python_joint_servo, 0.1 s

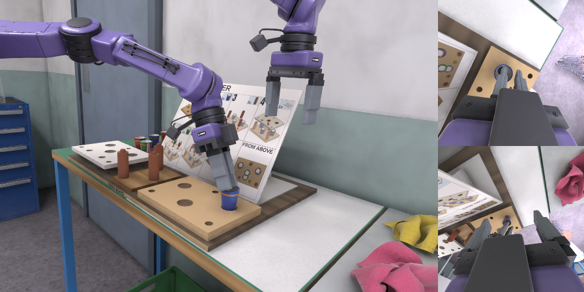R joints 126 8 11 51 13 -92 31, 651 -271 233, 0 0 -100, 0 -100 0, 94. L joints 98 -20 62 48 -42 -57 17, 530 -237 89, 12 -40 -91, -86 -50 11, 19. Torso joints 747. Base. Camera 203 -682 307, 54 80 -25, 83 -55 6
right.servo_j([2.205, 0.148, 0.199, 0.884, 0.223, -1.603, 0.536])
right.gripper.move(0.094)
left.servo_j([1.705, -0.353, 1.082, 0.842, -0.735, -0.994, 0.290])
left.gripper.move(0.019)
torso.move(0.747)
base.move(0.000, 0.000, 0.000)

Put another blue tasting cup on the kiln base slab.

right.servo_j([2.205, 0.147, 0.199, 0.883, 0.224, -1.604, 0.537])
left.servo_j([1.813, -0.279, 1.106, 0.963, -0.708, -1.025, 0.352])
left.gripper.move(0.022)
